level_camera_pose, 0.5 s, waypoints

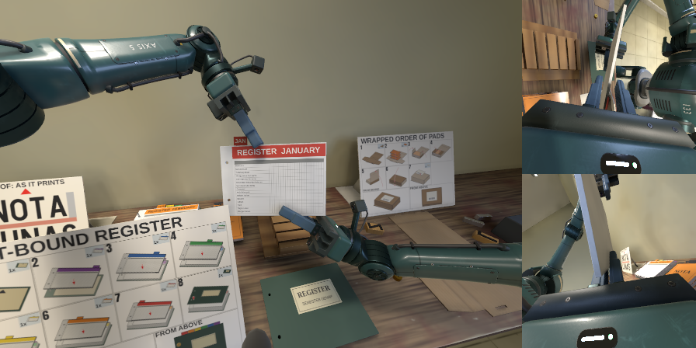R 52 264 268, -88 -39 27, 9 42 90, 5. L -10 135 337, 52 75 -41, -9 -43 -90, 24. Base. Camera 494, 0 54 84, 100 0 0
R513566317412461527509542590005 L498534334552575459491457410024 B500500500

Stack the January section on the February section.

R509567318412462528508547588000 L496522338552575459491458410024
